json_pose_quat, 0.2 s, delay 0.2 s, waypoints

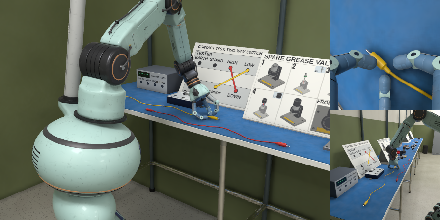R 471 176 8, 25 -52 -82, -35 74 -57, 27, tips 0 -21 133, 19 11 133, -18 10 133. Base. Camera -330 -1081 513, 40 86 -30, 91 -42 0
{"arm": {"position": [0.471, 0.176, 0.008], "rotation": [0.067, -0.210, 0.931, -0.293], "gripper": 0.027, "thumb": [0.000, -0.021, 0.133], "index": [0.019, 0.011, 0.133], "middle": [-0.018, 0.010, 0.133]}, "base": [0.000, 0.000, 0.000]}

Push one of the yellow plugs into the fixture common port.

{"arm": {"position": [0.471, 0.176, 0.006], "rotation": [0.065, -0.210, 0.930, -0.295], "gripper": 0.018, "thumb": [0.000, -0.018, 0.133], "index": [0.015, 0.009, 0.133], "middle": [-0.013, 0.008, 0.133]}}
